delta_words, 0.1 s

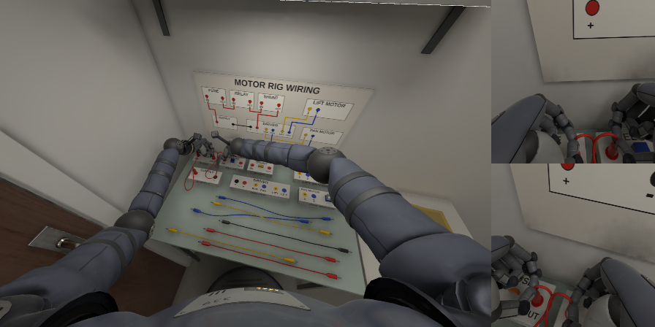R -110 614 543, -50 87 2, 22 11 97, 0, tips 18 38 106, 19 52 107, 7 43 68, -10 41 61, -21 40 55. L -163 612 558, 56 83 1, 4 -2 -100, 0, tips 18 -40 106, 19 -52 107, 7 -45 62, -10 -43 56, -22 -42 50. Base. Camera 678, 0 78 63, 100 0 0

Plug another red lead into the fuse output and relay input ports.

R down 19 tipnear 1t500505499i501496499m500500500r500500500l500500500 L down 21 tipnear 1 open 1t502484490i503514491m500500500r500500500l500500500
